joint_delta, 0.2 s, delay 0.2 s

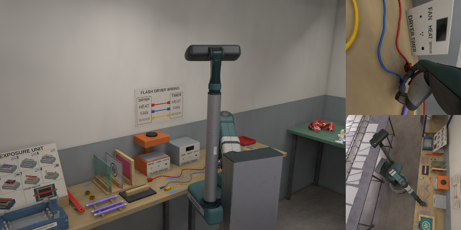R joints 21 62 86 -18 -53, 700 -268 8, 17 -58 -79, 95 31 -2, 1, tips 18 34 106, 19 58 108, 6 43 70. Torso joints 704. Base. Camera -1131 735 936, 91 -33 -26, -34 -94 1

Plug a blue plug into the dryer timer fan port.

R471434527577333499t500508496i502492496m500500496 B500500500
